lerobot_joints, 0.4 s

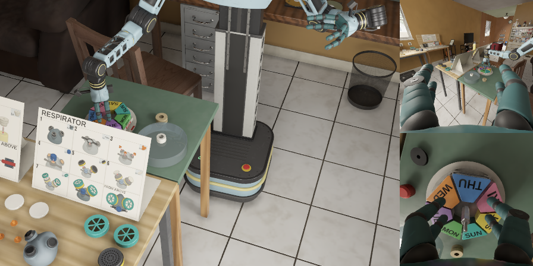R joints 27 20 4 60 16 -90 136, 506 -411 70, -1 0 -100, -86 -51 1, 72, tips 19 -44 131, 19 44 131, -19 44 131, -19 -44 131. L joints -25 18 67 126 127 -97 33, 290 350 441, 58 -81 -7, -81 -58 -2, 112, tips 19 66 131, 19 -66 131, -19 -66 131, -19 66 131. Torso joints 808. Base. Camera 1819 371 1451, -67 -20 -71, -28 96 0
{"right_j1.pos": 27.1, "right_j2.pos": 20.4, "right_j3.pos": 3.8, "right_j4.pos": 59.8, "right_j5.pos": 16.0, "right_j6.pos": -89.6, "right_j7.pos": 136.4, "right_grip.pos": 64, "right_thumb_x.pos": 18.5, "right_thumb_y.pos": -44.0, "right_thumb_z.pos": 131.5, "right_index_x.pos": 18.6, "right_index_y.pos": 43.9, "right_index_z.pos": 131.4, "right_middle_x.pos": -18.6, "right_middle_y.pos": 44.0, "right_middle_z.pos": 131.1, "right_ring_x.pos": -18.6, "right_ring_y.pos": -44.5, "right_ring_z.pos": 131.2, "left_j1.pos": -25.1, "left_j2.pos": 17.6, "left_j3.pos": 66.8, "left_j4.pos": 125.5, "left_j5.pos": 127.0, "left_j6.pos": -96.6, "left_j7.pos": 33.3, "left_grip.pos": 100, "left_thumb_x.pos": 18.6, "left_thumb_y.pos": 66.1, "left_thumb_z.pos": 131.0, "left_index_x.pos": 18.6, "left_index_y.pos": -66.2, "left_index_z.pos": 131.0, "left_middle_x.pos": -18.6, "left_middle_y.pos": -66.2, "left_middle_z.pos": 131.0, "left_ring_x.pos": -18.6, "left_ring_y.pos": 66.2, "left_ring_z.pos": 131.0, "t1.pos": 807.7, "forward.pos": 0.0, "left.pos": 0.0, "turn_left.pos": 0.0}

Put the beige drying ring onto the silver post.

{"right_j1.pos": 26.6, "right_j2.pos": 21.2, "right_j3.pos": 4.9, "right_j4.pos": 67.0, "right_j5.pos": 16.5, "right_j6.pos": -96.4, "right_j7.pos": 137.2, "right_grip.pos": 65, "right_thumb_x.pos": 18.5, "right_thumb_y.pos": -44.2, "right_thumb_z.pos": 131.4, "right_index_x.pos": 18.6, "right_index_y.pos": 44.0, "right_index_z.pos": 131.4, "right_middle_x.pos": -18.6, "right_middle_y.pos": 44.7, "right_middle_z.pos": 131.5, "right_ring_x.pos": -18.6, "right_ring_y.pos": -43.5, "right_ring_z.pos": 131.2, "left_j1.pos": -25.1, "left_j2.pos": 17.6, "left_j3.pos": 66.8, "left_j4.pos": 125.5, "left_j5.pos": 127.0, "left_j6.pos": -96.6, "left_j7.pos": 33.3, "left_grip.pos": 100, "left_thumb_x.pos": 18.6, "left_thumb_y.pos": 66.1, "left_thumb_z.pos": 131.0, "left_index_x.pos": 18.6, "left_index_y.pos": -66.2, "left_index_z.pos": 131.0, "left_middle_x.pos": -18.6, "left_middle_y.pos": -66.2, "left_middle_z.pos": 131.0, "left_ring_x.pos": -18.6, "left_ring_y.pos": 66.2, "left_ring_z.pos": 131.0, "t1.pos": 807.7, "forward.pos": 0.0, "left.pos": -0.1, "turn_left.pos": 0.0}
